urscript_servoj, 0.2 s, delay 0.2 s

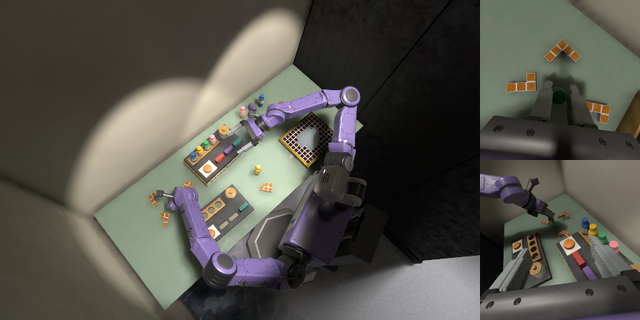R joints 132 72 60 126 110 33 -15, 498 -117 260, 48 75 -45, 80 -58 -11, 94. L joints 128 28 38 92 81 54 52, 647 213 94, 49 8 -87, 16 -99 0, 26. Torso joints 705. Base. Camera 264 386 1444, 14 -34 -93, -87 -48 5
servoj([2.3107, 1.2579, 1.0439, 2.1981, 1.9162, 0.5801, -0.2608]) # right
rq_move(0) # right
servoj([2.2315, 0.4973, 0.6612, 1.6014, 1.4212, 0.9383, 0.9090]) # left
rq_move(184) # left
set_torso([0.705])
set_base([0.000, 0.000, 0.0000])

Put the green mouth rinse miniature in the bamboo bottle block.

servoj([2.2329, 0.4996, 0.6603, 1.6042, 1.4198, 0.9373, 0.9095]) # left
rq_move(200) # left
set_base([0.000, 0.000, 0.0003])
